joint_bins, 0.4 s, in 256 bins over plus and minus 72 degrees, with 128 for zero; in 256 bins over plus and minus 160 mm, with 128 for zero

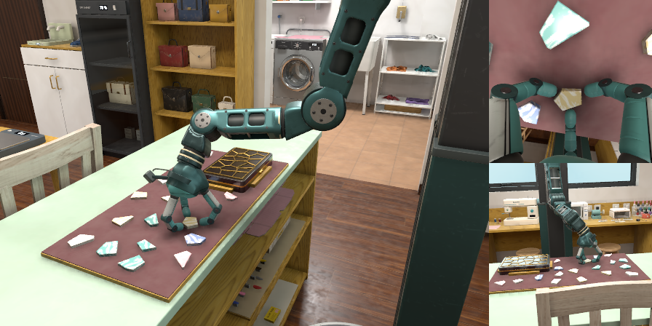R joints -15 7 78 38 -68 110, 419 158 10, 0 0 -100, -24 -97 0, 47, tips 0 -32 136, 28 16 136, -28 16 136. Torso joints 779. Base. Camera -40 799 506, 40 -83 -40, -90 -44 0

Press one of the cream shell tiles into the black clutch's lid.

128 128 129 128 127 128 58 128 133 128 124 126 128 132 126 128 128 128 128 128
